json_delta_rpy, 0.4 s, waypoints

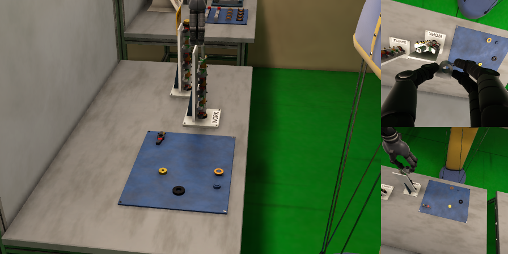R 664 -417 392, 1 1 -100, -2 100 1, 31, tips 0 -25 179, 15 32 178, -15 27 181. Base. Camera 667 1321 1022, 1 -86 -51, -100 -1 0

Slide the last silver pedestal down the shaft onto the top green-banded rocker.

{"arm": {"position": {"x": -26.3, "y": -78.2, "z": -3.5}, "rotation": {"roll": -0.4, "pitch": 0.4, "yaw": 8.2}, "grip": 0.11, "thumb": {"thumb_x": 0.0, "thumb_y": 3.9, "thumb_z": -1.0}, "index": {"index_x": 0.0, "index_y": -0.1, "index_z": 0.8}, "middle": {"middle_x": 0.0, "middle_y": -4.6, "middle_z": -0.8}}, "base": {"forward": 0.1, "left": 0.0, "turn_left": 0.0}}
